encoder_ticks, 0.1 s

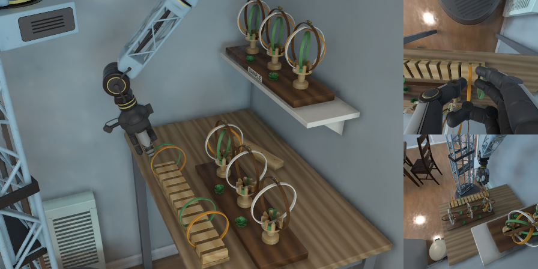R joints 30 84 8 136 8 -57 -103, 372 -102 153, 27 -12 -96, 39 92 0, 16, tips 0 -21 176, 30 18 178, 0 18 178, -30 -25 119. Torso joints 945. Base. Camera -367 -1114 949, 60 61 -51, 71 -70 0
2389,3000,2144,3594,2135,1403,878,16,0,-21,176,30,18,178,0,18,178,-30,-25,119,945,0,0,2048

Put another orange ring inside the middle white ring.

2389,3002,2144,3587,2135,1408,878,16,0,-21,176,30,18,179,0,18,178,-30,-25,119,945,0,0,2048
